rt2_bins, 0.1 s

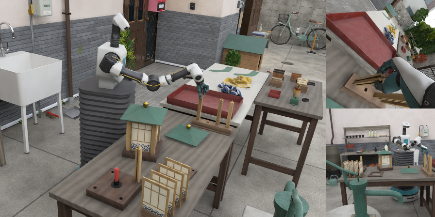R 678 -2 968, 19 -4 -98, 28 96 2, 21, tips 15 28 125, 24 64 126, 6 64 126, -10 40 66, -21 39 59. Base. Camera 641 -2087 1758, -10 91 -40, 99 15 8

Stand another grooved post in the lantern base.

0 128 128 128 128 128 128 243 128 133 127 127 125 127 128 126 127 128 128 126 129 128 126 128 128 128
